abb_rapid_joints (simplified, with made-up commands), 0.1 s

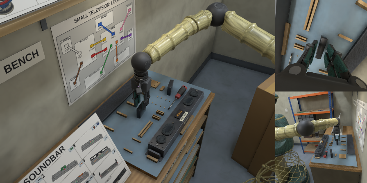R joints 109 40 67 97 104 78 -23, 788 -180 94, -1 1 -100, 97 -26 -1, 31. Torso joints 571. Base. Camera 631 727 897, 15 -77 -62, -98 -18 -1
MoveAbsJ [108.6,40.1,66.8,96.6,103.6,77.8,-22.9], v10, fine, tool0;
g_MoveTo 31.4;
Set_torso [570.9];
Set_base [0.0,0.0,0.0];

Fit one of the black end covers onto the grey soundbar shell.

MoveAbsJ [108.3,40.2,66.5,96.8,103.2,77.3,-22.8], v60, fine, tool0;
Set_base [0.1,0.0,0.0];
